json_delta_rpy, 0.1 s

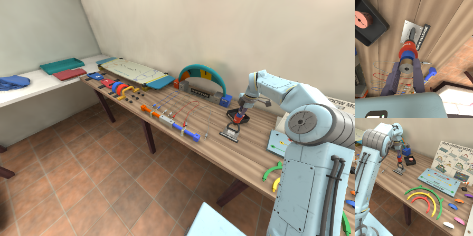R 633 245 1015, 0 0 -100, -84 -54 0, 27. Base. Camera 6 234 1460, 58 44 -69, 60 -80 0

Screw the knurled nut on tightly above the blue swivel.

{"arm": {"position": {"x": -0.3, "y": 0.5, "z": -0.1}, "rotation": {"roll": -0.1, "pitch": 0.1, "yaw": -1.7}, "grip": 0.00}}
